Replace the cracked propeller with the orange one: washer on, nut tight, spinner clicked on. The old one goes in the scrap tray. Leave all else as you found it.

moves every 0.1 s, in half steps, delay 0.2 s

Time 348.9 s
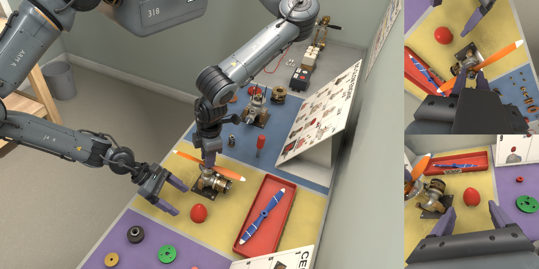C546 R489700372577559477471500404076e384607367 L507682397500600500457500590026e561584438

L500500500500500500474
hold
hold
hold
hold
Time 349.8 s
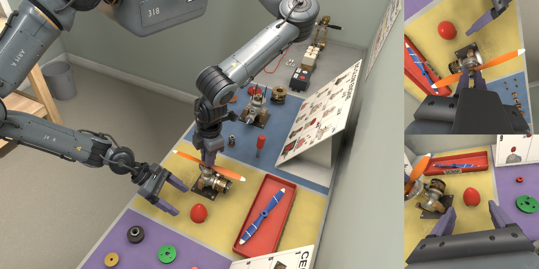C546 R489700372577559477471500404076e384607367 L507682397500600500454500589016e561584438

L500500500500598500500
L501500498500600500500
L501500498500598500500e486460485
L501500498500600500500
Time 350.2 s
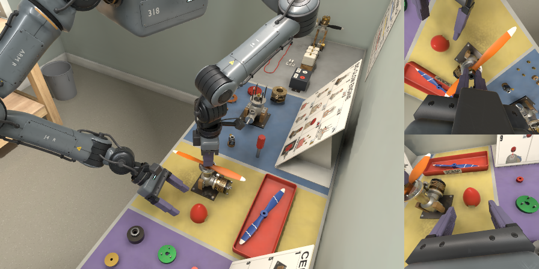C546 R489700372577559477471500404076e384607367 L507682398500600500512500599016e560578435

L501500498500600500500e492480493
L501500498500598500500e495492496
L501500498500600500500e500500500
L501500498500600500500e500500500
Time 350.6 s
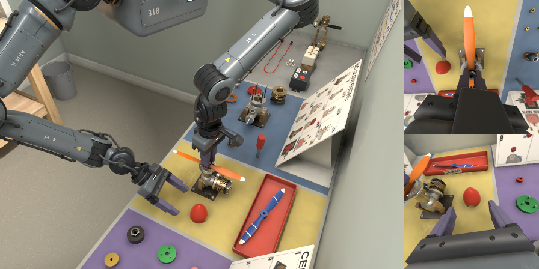C546 R489700372577559477471500404076e384607367 L507682398500600500577500564016e558572433

L501500498500598500500e500500500
L501500498500600500500e503502503
L499500497500600500500e498500499
L499500497500600500500e498502499
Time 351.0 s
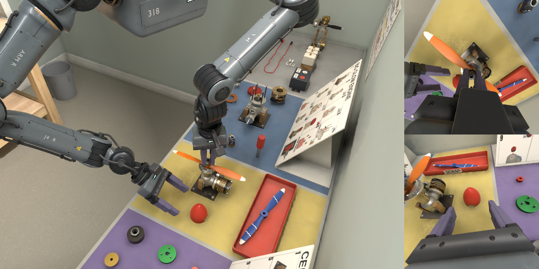C546 R489700372577559477471500404076e384607367 L508682398500600500600500493016e558573433

L499500497500600500500e500500500
L499500497500600500500e498500499
L499500497499600502500e502502501
L499500497499598502500e502496501
